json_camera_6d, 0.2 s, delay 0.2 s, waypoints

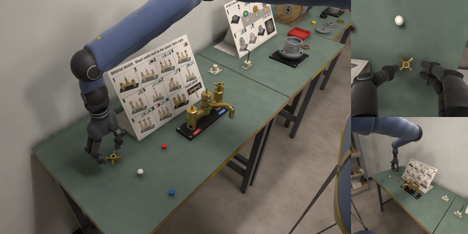R -238 122 998, 0 73 68, -67 51 -54, 50, tips 0 -36 176, 15 36 178, -15 36 178. Camera 844, 0 -73 -69
{"arm": {"position": [-0.238, 0.122, 0.998], "rotation": [0.742, 0.458, -0.489, -0.670, 0.507, -0.542], "gripper": 0.050, "thumb": [0.000, -0.036, 0.176], "index": [0.015, 0.036, 0.178], "middle": [-0.015, 0.036, 0.178]}}

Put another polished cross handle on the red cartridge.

{"arm": {"position": [-0.237, 0.125, 1.004], "rotation": [0.747, 0.453, -0.487, -0.665, 0.508, -0.548], "gripper": 0.049, "thumb": [0.000, -0.037, 0.176], "index": [0.015, 0.036, 0.178], "middle": [-0.015, 0.036, 0.178]}}
